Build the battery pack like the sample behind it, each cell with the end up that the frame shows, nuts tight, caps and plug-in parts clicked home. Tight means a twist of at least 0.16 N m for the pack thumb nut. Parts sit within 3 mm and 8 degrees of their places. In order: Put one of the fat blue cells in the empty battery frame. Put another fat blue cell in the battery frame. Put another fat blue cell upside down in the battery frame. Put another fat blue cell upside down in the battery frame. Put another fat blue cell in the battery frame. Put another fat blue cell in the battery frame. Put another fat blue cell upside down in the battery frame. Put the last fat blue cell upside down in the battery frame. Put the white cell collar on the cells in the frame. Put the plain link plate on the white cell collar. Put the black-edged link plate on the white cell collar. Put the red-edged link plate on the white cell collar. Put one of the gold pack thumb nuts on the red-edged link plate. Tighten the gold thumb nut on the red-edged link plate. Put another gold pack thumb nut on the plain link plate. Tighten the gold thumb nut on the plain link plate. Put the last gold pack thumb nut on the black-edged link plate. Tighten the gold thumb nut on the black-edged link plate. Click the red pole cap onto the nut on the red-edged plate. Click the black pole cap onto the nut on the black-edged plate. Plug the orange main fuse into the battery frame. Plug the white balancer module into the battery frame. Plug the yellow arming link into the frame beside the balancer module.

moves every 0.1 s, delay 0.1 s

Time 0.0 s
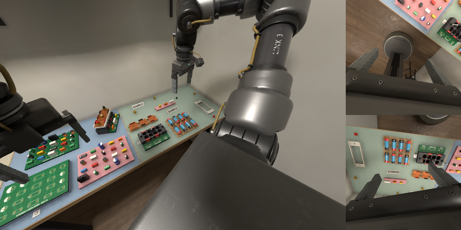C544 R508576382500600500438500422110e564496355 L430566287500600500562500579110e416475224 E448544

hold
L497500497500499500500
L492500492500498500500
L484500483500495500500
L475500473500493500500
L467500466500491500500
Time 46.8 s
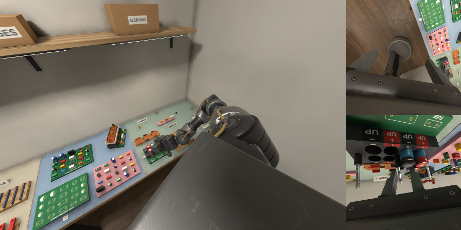C544 R459683368439570537449500414029e549598371 L378566235500600500515500599110e387487172 E448544

R500486500
R502473501502498499500
R506465503505495496500
R514471509513487490500
R523484514521479485500
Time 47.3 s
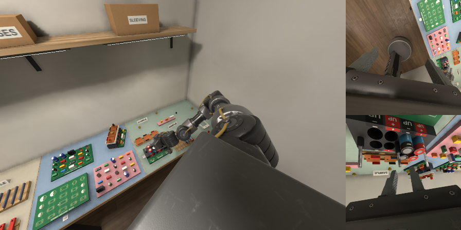C544 R460673369439570538451505413029e553592373 L378566235500600500515500599110e387487172 E448544

R527493516525475482500
R527495517526474481506e516483501
R528497517526473481500e515484500
R527499517525474480500
R528502517525474479500
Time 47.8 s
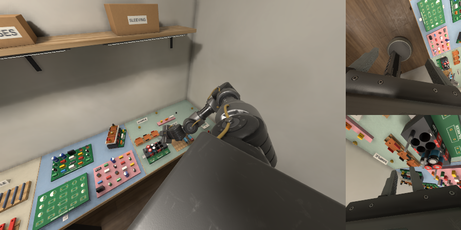C544 R473668377444571542500551414029e562582374 L378566235500600500515500599110e387487172 E448544

R528504517525473479500
R528508516524473478500
R528510517523474478500
R528512517523474477500
R528514517523474477500
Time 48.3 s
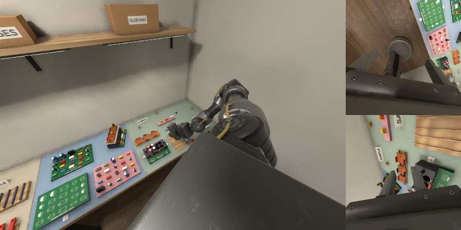C544 R488671385450572548558569457035e569577372 L378566235500600500515500599110e387487172 E448544

R527516516522474476500
R528517516521474476500e499501500
R528518517521474476500
R527519517520474475500
R526520515519476476500
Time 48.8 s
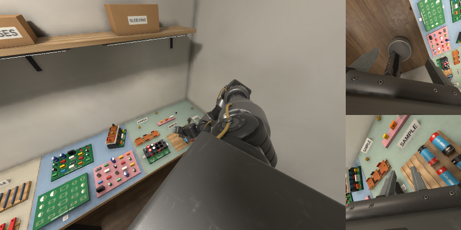C544 R503679394457572555590541517035e571578372 L378566235500600500515500599110e387487172 E448544

R523518514517478479500
R517513510512484484500
R511508506508490489500
R505503503504496495500
hold
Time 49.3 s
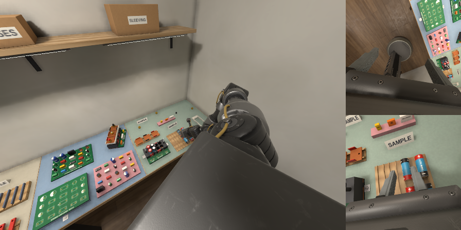C544 R513687401462571559585502553035e569581371 L378566235500600500515500599110e386487172 E448544

R500500500500500500500
hold
R500501500
R500505500
R500511500
R500516499
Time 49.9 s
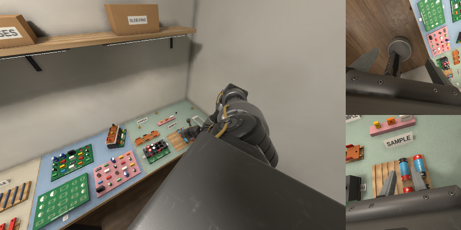C544 R514688401462571560584500554035e569582371 L378566235500600500515500599110e386487172 E448544

R500519499
R500517500
R500513500
R500507500
hold
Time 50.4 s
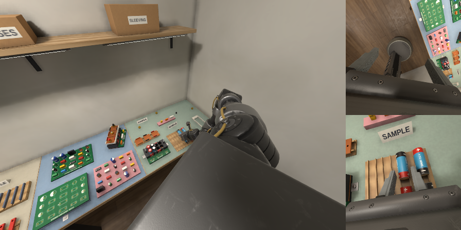C544 R514697401462571560584500554035e565589370 L378566235500600500515500599110e387487172 E448544

R500500499
R500500499500500500465
hold
hold
hold
hold
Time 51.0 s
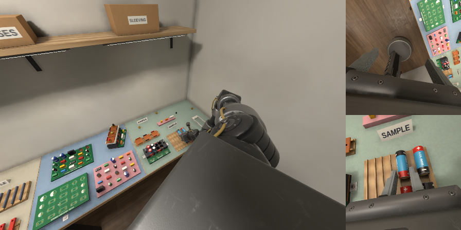C544 R514698401462571560584500554025e564589370 L378566235500600500515500599110e387487172 E448544

hold
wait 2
R500493500
R499486500500501500500
R497473499497502502500
R492463496493504507500
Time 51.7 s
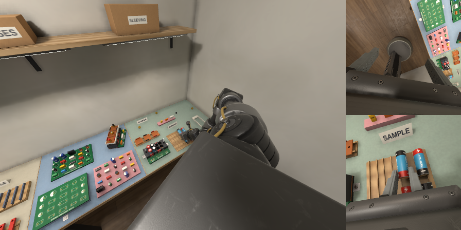C544 R514694400462571560585501553025e566587370 L378566235500600500515500599110e387487172 E448544

R484459491486508515500
R475461486479512521500
R470465484474515524500
R469468483472516524500
R469471483470516522500
